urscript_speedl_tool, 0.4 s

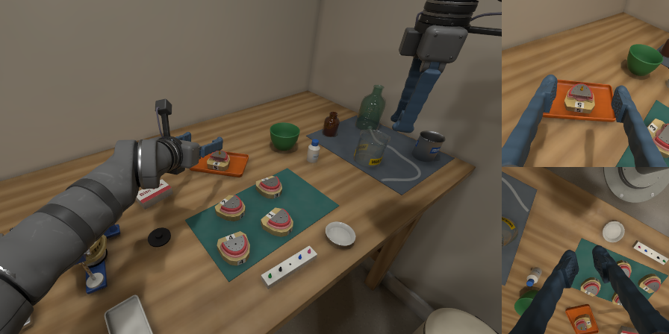R 286 231 437, 0 100 0, -32 0 -95, 20. L -123 363 566, 25 38 89, 96 0 -27, 73. Camera 508, 0 62 79, 100 0 0

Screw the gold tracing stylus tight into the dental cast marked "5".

speedl(in_tool([0.000, 0.000, 0.000, 0.00, 0.00, 0.00]), a=5) # right
rq_move(214) # right
speedl(in_tool([0.001, -0.001, -0.002, 0.00, 0.00, 0.00]), a=5) # left
rq_move(106) # left
